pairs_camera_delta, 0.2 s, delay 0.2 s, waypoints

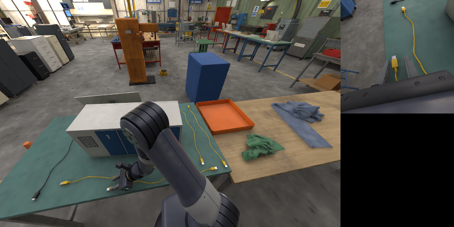R -296 368 593, -81 54 25, -21 -66 72, 33. Base. Head -4 42. Camera 707, 0 -74 -67

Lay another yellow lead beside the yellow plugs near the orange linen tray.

position x=-4 y=+10 z=-1 rotation rx=+0.0 ry=-0.1 rz=+0.0 | base forward=+1 left=+0 turn_left=+0.0
